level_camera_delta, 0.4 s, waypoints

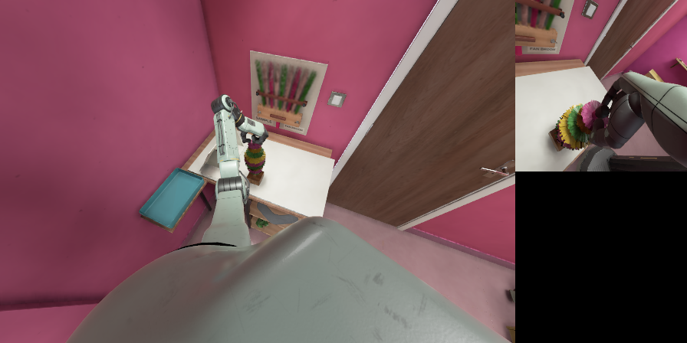R -15 634 623, 0 100 0, 100 0 8, 19, tips 22 29 129, 23 83 131, 8 52 88, -13 49 77. Base. Head -49 55. Camera 997, 0 82 57, 100 0 0

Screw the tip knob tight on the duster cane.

R502499501500431500499t500500500i500500500m500500502r500500502 B500500500
